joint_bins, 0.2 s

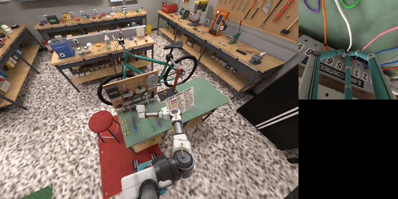R joints 65 28 -101 83 32 -53 -12, 726 -90 42, 58 4 -81, -5 100 1, 6, tips 0 -20 199, 3 1 199, -5 1 200. Torso joints 488. Base. Camera 13 -28 1167, 57 -17 -80, -30 -95 -1

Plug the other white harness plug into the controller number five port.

124 129 128 127 115 132 134 28 128 131 126 125 126 126 131 126 126 128 128 128 128
